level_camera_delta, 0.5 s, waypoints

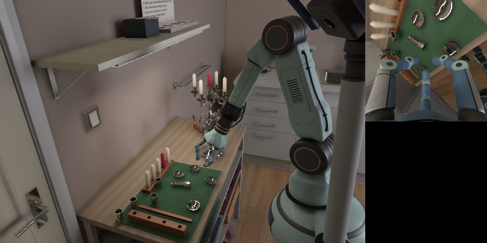R 64 638 935, -45 89 -6, 86 41 -29, 32, tips 0 -27 146, 20 12 146, -20 11 146. Base. Camera 775, -2 43 90, 100 4 0

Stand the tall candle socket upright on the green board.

R399572490526489525502t500502500i502501500m498501500 B500500500
